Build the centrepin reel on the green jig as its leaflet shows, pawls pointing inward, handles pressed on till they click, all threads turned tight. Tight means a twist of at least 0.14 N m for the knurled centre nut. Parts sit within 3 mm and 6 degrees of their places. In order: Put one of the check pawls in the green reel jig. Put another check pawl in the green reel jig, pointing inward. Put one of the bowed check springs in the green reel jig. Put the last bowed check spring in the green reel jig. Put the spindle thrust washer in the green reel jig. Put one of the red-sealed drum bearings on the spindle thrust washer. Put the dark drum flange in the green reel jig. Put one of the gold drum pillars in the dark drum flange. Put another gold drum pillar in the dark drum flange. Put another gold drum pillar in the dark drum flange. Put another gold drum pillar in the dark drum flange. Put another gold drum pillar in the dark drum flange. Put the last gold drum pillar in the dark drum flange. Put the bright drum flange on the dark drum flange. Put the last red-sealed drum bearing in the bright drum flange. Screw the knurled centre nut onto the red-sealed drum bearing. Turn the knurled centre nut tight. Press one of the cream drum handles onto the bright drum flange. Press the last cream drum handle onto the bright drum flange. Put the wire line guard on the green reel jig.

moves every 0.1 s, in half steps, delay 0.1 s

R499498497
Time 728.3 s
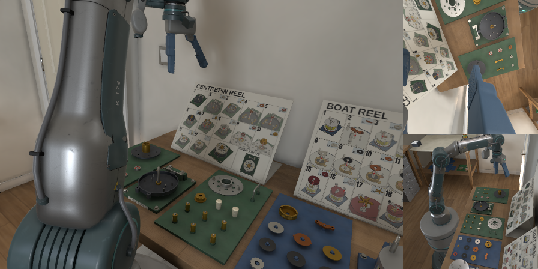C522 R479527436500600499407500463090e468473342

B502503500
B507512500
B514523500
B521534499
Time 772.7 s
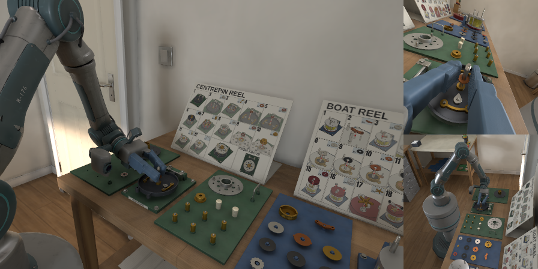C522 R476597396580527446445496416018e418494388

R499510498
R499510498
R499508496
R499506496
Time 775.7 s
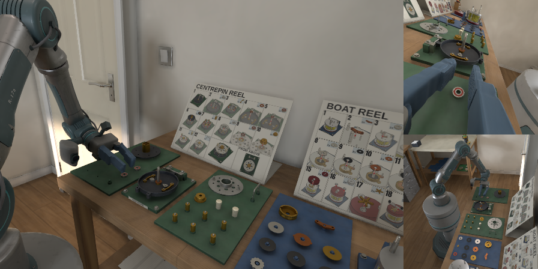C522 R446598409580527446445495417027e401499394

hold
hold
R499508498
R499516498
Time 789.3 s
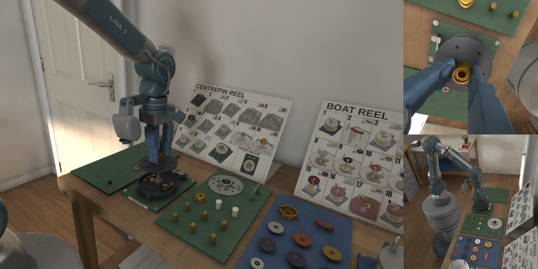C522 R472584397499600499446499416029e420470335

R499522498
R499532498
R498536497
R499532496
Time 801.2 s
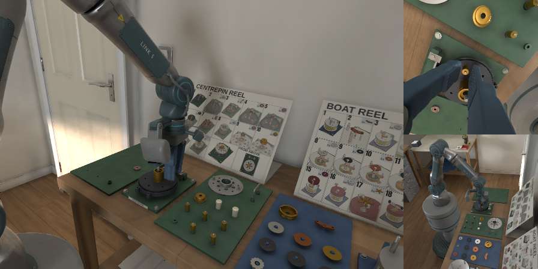C522 R483597397498600496464495407018e432474346

R509476484500488500500
R518486469500476500500
R531498449500460500500
R541508432499448498500
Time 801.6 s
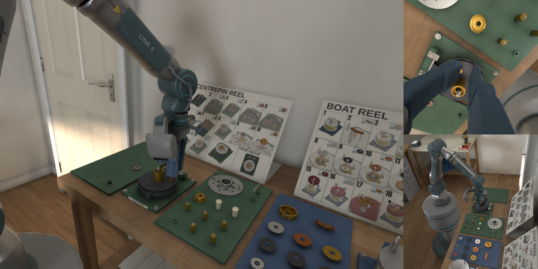C522 R485593394498600496472495404018e431473342

R547518426500444498500
R544522428500446500500
R533522445498456500500
R521520462498470498500
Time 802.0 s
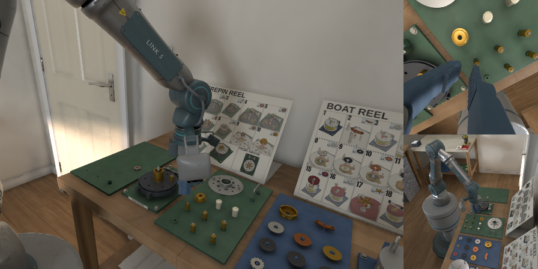C522 R496597378499600496516496401018e434473339

R510510482498486498500
R502502492
hold
hold
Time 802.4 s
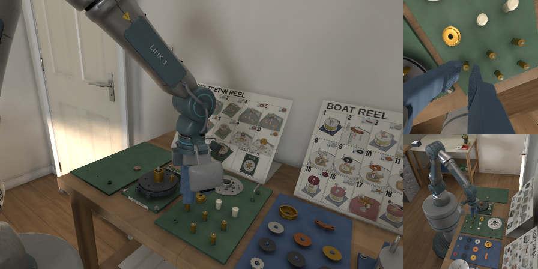C522 R498599375500600495526495403018e436473338

R498510499
R499522498
R499528498
R501524498
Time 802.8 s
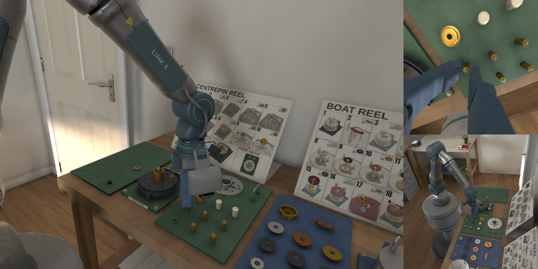C522 R498603375500600495525495403018e437474339

R498518501
R497512503
hold
hold
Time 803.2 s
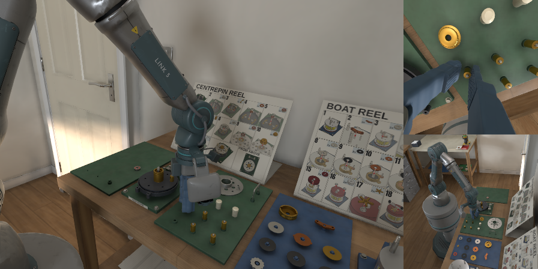C522 R497607375500600495525495403018e440475341

R501498498500500500491
hold
hold
R499496498502500501497
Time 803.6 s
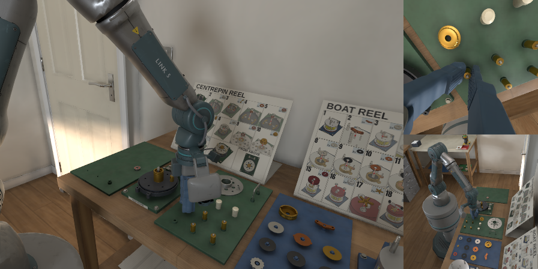C522 R498607375500600495525495403011e440475341

hold
hold
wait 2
R498492499
R496484501
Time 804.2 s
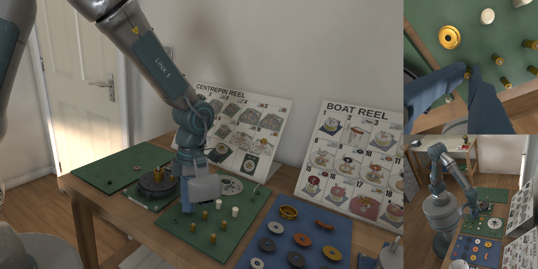C522 R498607375500600496525496403010e440475341

R486470507
R473458516
R454450531
R439448544
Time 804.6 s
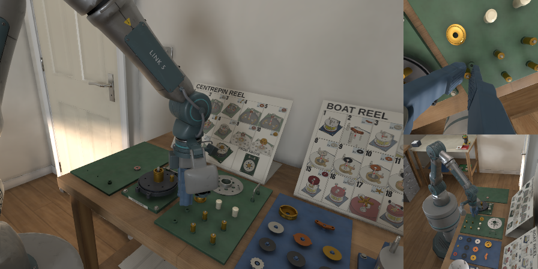C522 R495601377500600496525496403010e435473339

R427452551500500500500
R422458554
R419470555
R422486554
